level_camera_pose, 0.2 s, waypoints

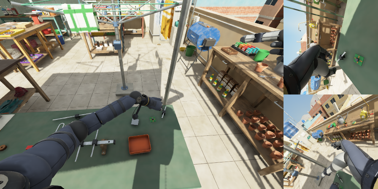R 286 86 278, -31 33 89, 95 11 30, 96, tips 15 -12 123, 21 106 124, 4 106 125, -13 107 122, -28 104 102. L 99 590 493, 19 80 57, -95 0 32, 22, tips 14 -21 124, 15 -72 125, 6 -43 74, -10 -40 66, -21 -39 60. Base. Camera 720, 0 69 73, 100 0 0
R572522319469533589595511530096t500500500i500500500m500500500r500500500l500500500 L525648373519580557405500532022t500500500i500500500m500500500r500500500l500500500 B500500500

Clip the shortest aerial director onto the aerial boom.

R572521319468533589595511530096 L543663384525577559408500539022i500501500m500500499
